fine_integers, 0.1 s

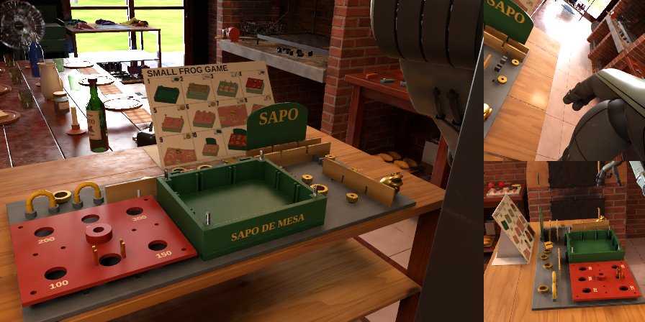R 516 -495 250, 0 0 -100, 100 0 0, 115, tips 19 -13 147, 30 125 149, 8 126 150, -13 48 84. Base. Camera -282 308 522, 88 -27 -39, -28 -96 3
51618,-49541,24979,22215,22213,2,11520,1945,-1308,14747,3042,12496,14918,830,12569,14987,-1332,4793,8428,0,0,0

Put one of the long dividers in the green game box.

51754,-49384,24860,22214,22216,1,11520,1945,-1108,14847,3042,12095,15018,830,12369,14987,-1349,4731,8073,4,0,-1
